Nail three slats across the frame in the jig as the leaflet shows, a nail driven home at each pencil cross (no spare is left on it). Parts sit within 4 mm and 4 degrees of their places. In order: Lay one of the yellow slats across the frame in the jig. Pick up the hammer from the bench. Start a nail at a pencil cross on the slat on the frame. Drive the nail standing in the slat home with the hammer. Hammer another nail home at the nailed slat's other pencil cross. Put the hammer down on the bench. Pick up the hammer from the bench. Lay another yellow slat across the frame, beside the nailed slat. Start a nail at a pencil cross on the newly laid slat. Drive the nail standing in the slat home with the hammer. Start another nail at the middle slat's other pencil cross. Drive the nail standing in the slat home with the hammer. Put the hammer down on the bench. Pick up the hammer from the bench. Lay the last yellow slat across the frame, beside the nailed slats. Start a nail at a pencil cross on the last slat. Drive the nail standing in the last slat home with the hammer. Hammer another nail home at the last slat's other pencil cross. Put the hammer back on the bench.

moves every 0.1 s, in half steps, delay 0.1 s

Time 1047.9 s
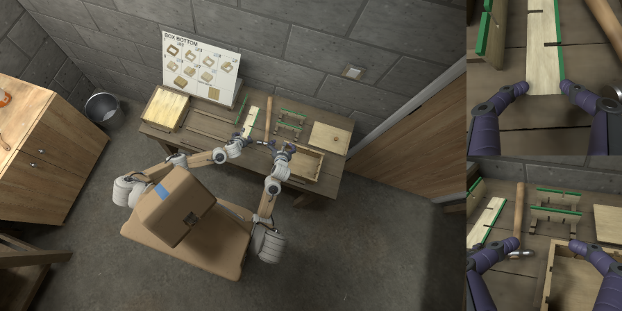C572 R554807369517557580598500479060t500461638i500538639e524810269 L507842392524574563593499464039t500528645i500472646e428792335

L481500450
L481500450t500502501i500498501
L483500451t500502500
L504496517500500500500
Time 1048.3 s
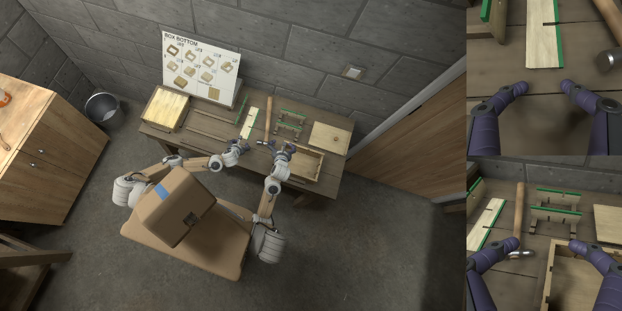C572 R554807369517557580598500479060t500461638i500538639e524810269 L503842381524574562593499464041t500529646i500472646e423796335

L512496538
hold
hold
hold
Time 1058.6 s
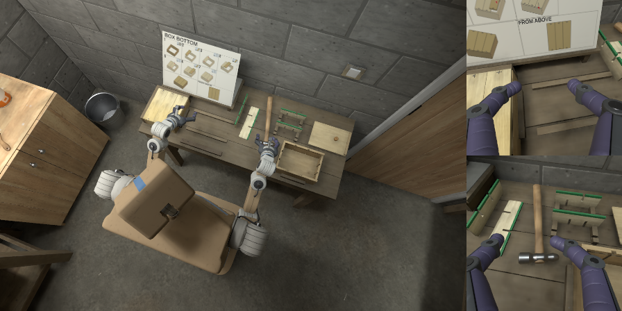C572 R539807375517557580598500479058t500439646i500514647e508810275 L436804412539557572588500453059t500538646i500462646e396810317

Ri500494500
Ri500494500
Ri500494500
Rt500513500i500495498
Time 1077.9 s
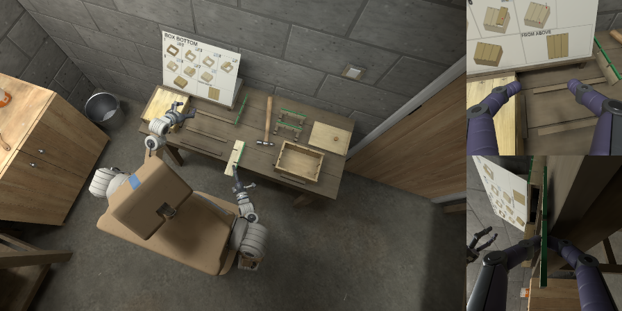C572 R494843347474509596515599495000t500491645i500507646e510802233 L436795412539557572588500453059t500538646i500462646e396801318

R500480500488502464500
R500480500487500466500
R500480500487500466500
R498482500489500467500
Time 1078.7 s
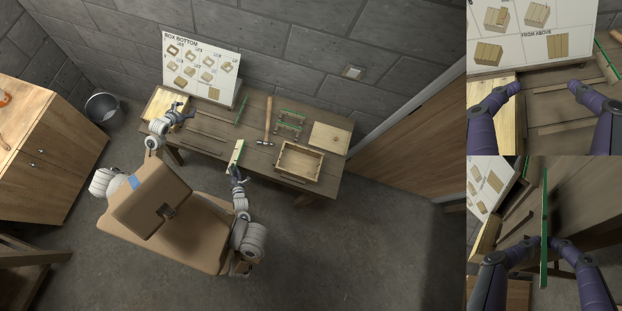C572 R495836348488538592562575477000t500491645i500507646e500800228 L436795412539557572588500453059t500538646i500462646e396801318

R505488530488500464500
R505488534488500464500
R505490532487500466500e471506547 L498498498
R503492521491500477500e488506536
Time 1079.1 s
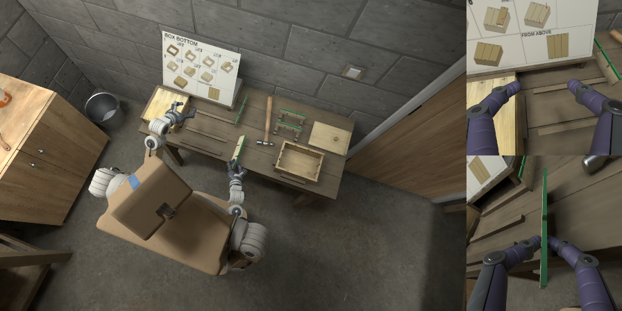C572 R496835354500548588579554471000t500491645i500507646e495800235 L436795412539557572588500453059t500538646i500462646e396801318

R502494509496500489500
hold
hold
hold
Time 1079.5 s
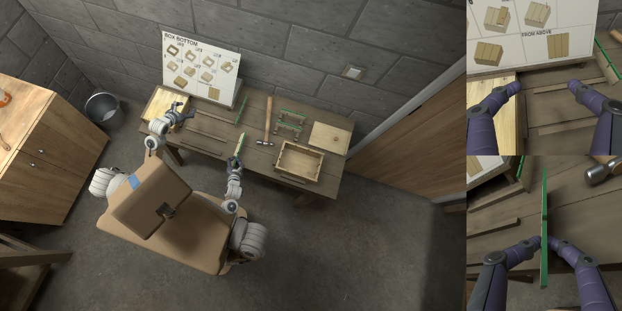C572 R497834357505551586584544469000t500491645i500507646e493801239 L436796412539557572588500453059t500538646i500462646e396801317

Re512504503
Re528508504
R500498500e537510507
R506496520497500493500e523508532
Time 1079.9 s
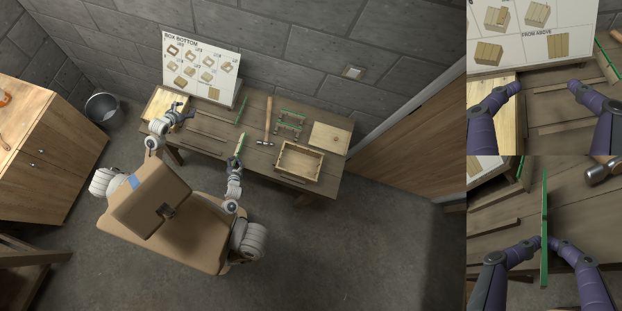C572 R496834357505551586584544469000t500491645i500507646e496802239 L436796412539557572588500453059t500538646i500462646e396801317

R512496546493500484500e503506560
R514494563492500480500e490504578
R515494567492500480500e501502584
R514494563492500480500e522500585
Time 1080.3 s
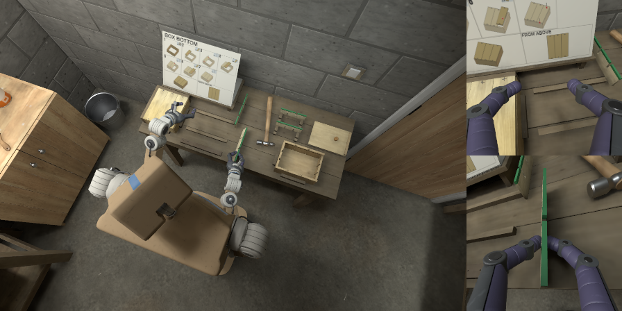C572 R499834368511554583589533467000t500491645i500507646e498803255 L436796413539557572588500453059t500538646i500462646e396801317

R517494561491500477500e533496590
R517496561491500477500e537490590
R516496563493500478500e534482592
R517496559494500482500e530476583
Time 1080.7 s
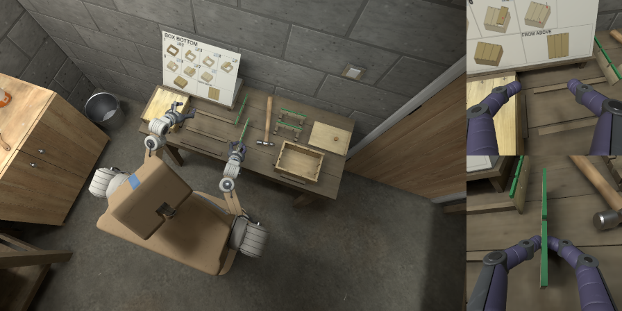C572 R502833380519557580592517466000t500491645i500507646e504802269 L436796412539557572588500453059t500538646i500462646e396801317

R518494557493500484500e529470579
R516496549494500488500e525472563
R513496542e519476552
R513496540498500498500e514476544
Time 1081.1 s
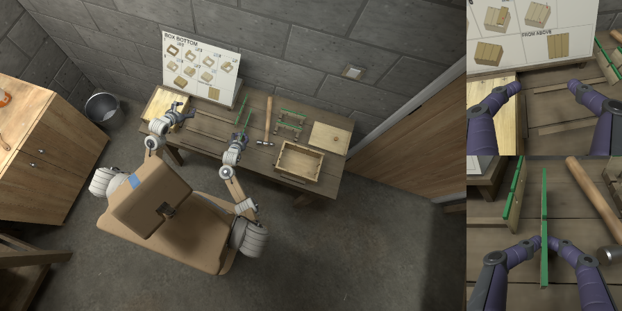C572 R507833394527557577594504465000t500491645i500507646e511796288 L436796412539557572588500453059t500538646i500462646e396801317

R513496540499500496500e511474542
R513496540e503472542
R513496540498498498500e501470541
R509496525e500478529
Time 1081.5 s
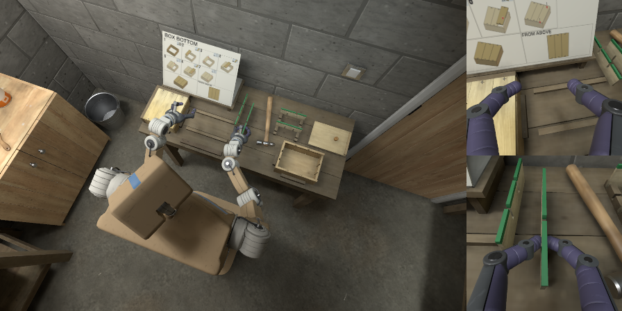C572 R509833403528557577593501464000t500491645i500507646e512791295 L436796412539557572588500453059t500538646i500462646e396801317

R505496507500500500500e499490512
hold
hold
hold
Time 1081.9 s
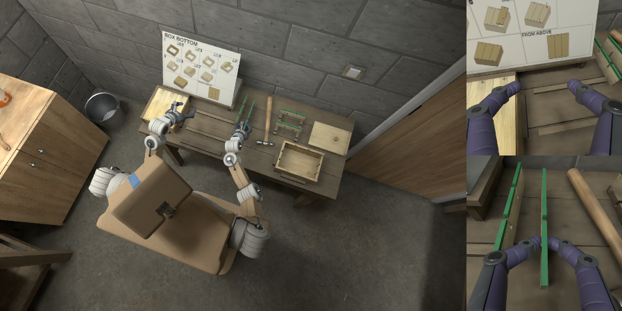C572 R510833406528557577594501465000t500491645i500507646e512789298 L436796412539557572588500453059t500538646i500462646e396801317

Re507498504
Re515496507
Re517492508
R498500498498502498500
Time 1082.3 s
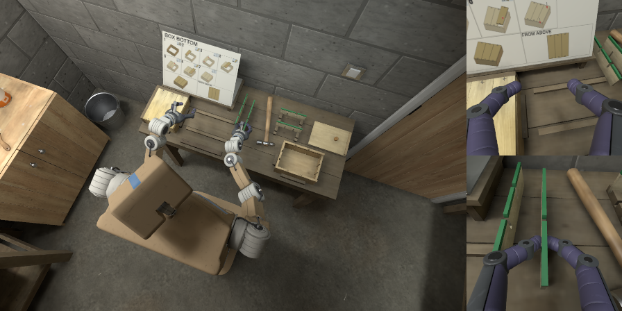C572 R510833406529558577594501465000t500491645i500507646e514788298 L436796412539557572588500453059t500538646i500462646e396801317

R498502498499502496500
R497502497499502496500
R498498498
hold
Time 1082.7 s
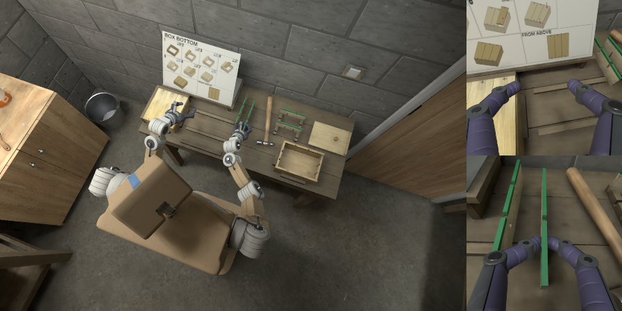C572 R510834406531557576593498464000t500491645i500507646e513787300 L436796412539557572588500453059t500538646i500462646e396801317

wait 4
R500498498
hold
R501498496
R501500496
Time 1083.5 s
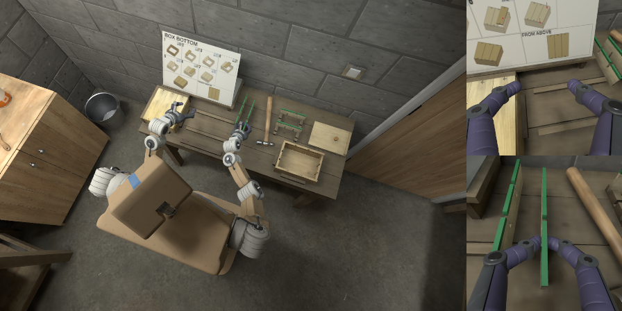C572 R510834406531557576593498464000t500491645i500507646e513787300 L436796412539557572588500453059t500538646i500462646e396801317

hold
hold
R500498498
R500500498
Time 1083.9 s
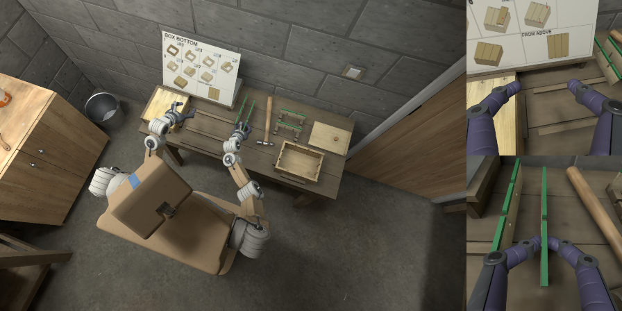C572 R510835406531557576593498464000t500491645i500507646e513787300 L436796412539557572588500453059t500538646i500462646e396801317

hold
R501500496
hold
hold
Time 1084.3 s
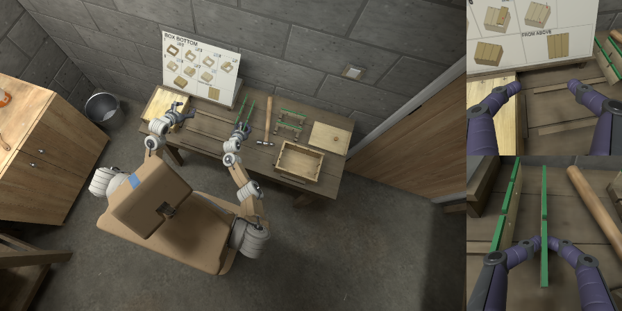C572 R510836406531557576593498464000t500491645i500507646e512787300 L436796412539557572588500453059t500538646i500462646e396801317

R501500496
hold
R500496498
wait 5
Rt500519490i500469480
Rt500508497i500487494
Rt500499500i500501500
Rt500497500i500503500
R501498496t500495500i500504500
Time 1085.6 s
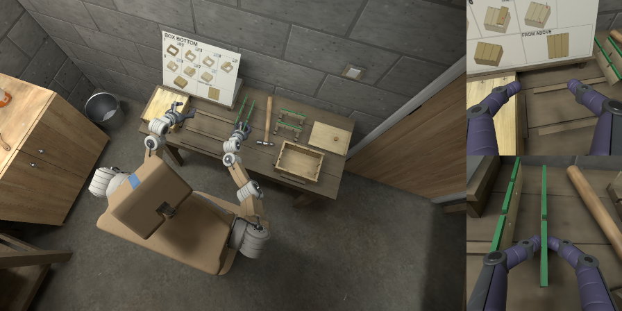C572 R510835406531557576593498464001t500490645i500508646e512787300 L436796412539557572588500453059t500538646i500462646e396801317

Rt500490500i500511500
Rt500491501
Rt500495501i500507500
hold
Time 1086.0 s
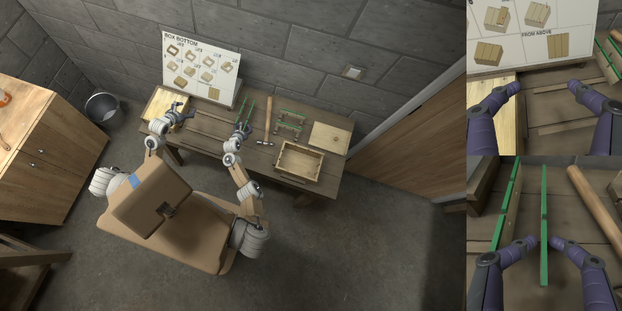C572 R510836406531557576593498464019t500481645i500516646e512787300 L436796412539557572588500453059t500538646i500462646e396801317

Rt500501500
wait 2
R498482489
R494470482
R494466480
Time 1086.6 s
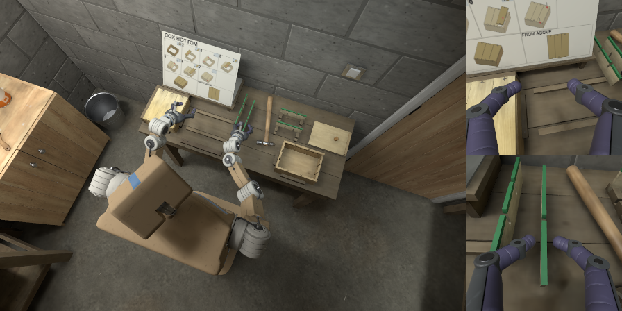C572 R510834406531557576593498463022t500480646i500519646e513787299 L436796413539557572588500453059t500538646i500462646e396801317

R494464480
R495462478
R496462474
R497460469
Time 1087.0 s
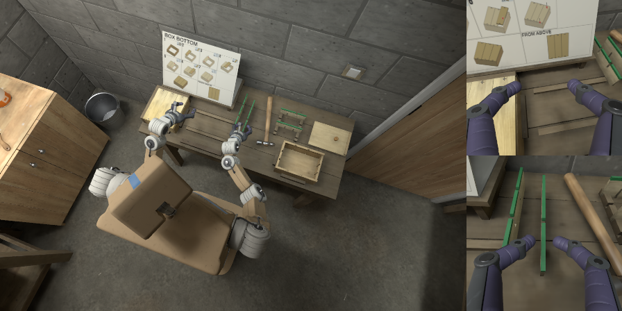C572 R508827402531557576593498464022t500480646i500519646e516789297 L436796412539557572588500453059t500538646i500462646e396801317

R497460467
R499474477
hold
hold
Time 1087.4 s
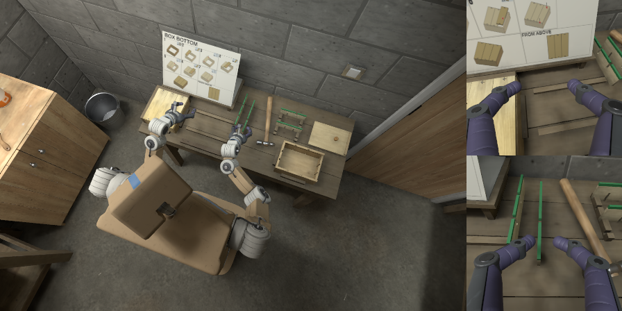C572 R508820396531557576593498464022t500480646i500519646e520790295 L436795412539557572588500453059t500538646i500462646e396801317

hold
R528498486487494505500t500493500i500507500
R560500473475488509500t500491500i500509500
R575500468471486510500
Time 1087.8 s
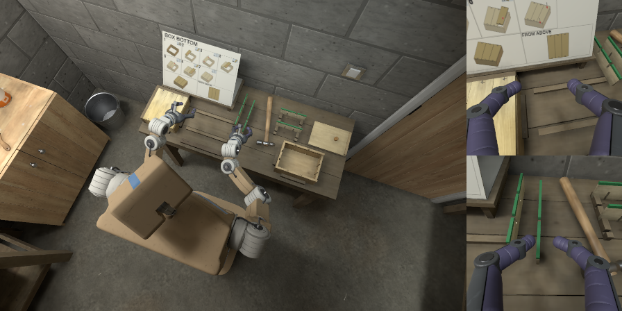C572 R510820395529561574594498465024t500479646i500520646e522791294 L436796413539557572588500453059t500538646i500462646e396801317

R575500468469486509500
R575500468469484509500
R573502469471484510500
R570506471469486509500
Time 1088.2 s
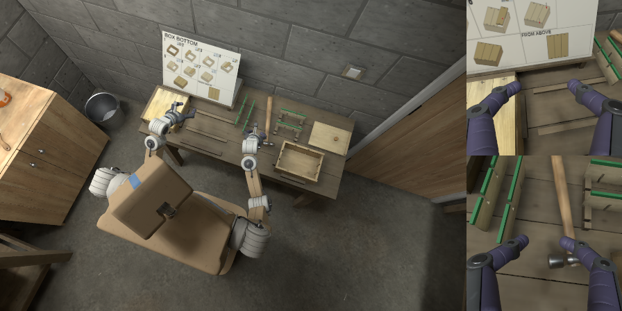C572 R525821388516578561597498477040t500472646i500528646e522795288 L436795412539557572588500453059t500538646i500462646e396801317

R561512477472488508500
R543524491480492506500
R522536503
R510542510
